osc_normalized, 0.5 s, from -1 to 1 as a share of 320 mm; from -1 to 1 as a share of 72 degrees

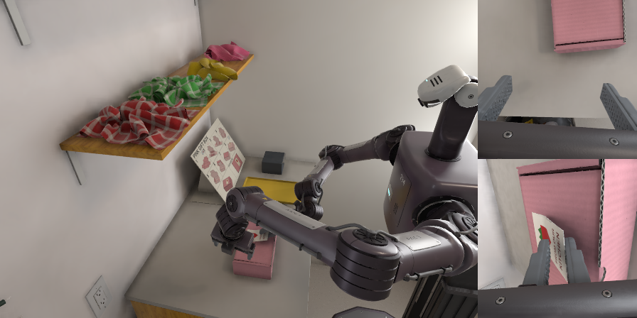R 528 -25 89, 76 1 -65, -65 -2 -76, 16. L 595 171 211, 13 -35 -93, -97 13 -19, 100. Base. Camera 403 752 911, 22 -82 -53, -97 -23 -5

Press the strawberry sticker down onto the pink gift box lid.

[-0.096, -0.001, 0.042, 0.000, 0.000, 0.000, 0.71, 0.000, 0.000, 0.000, 0.000, 0.000, 0.000, -0.81, 0.000, 0.000, 0.000]
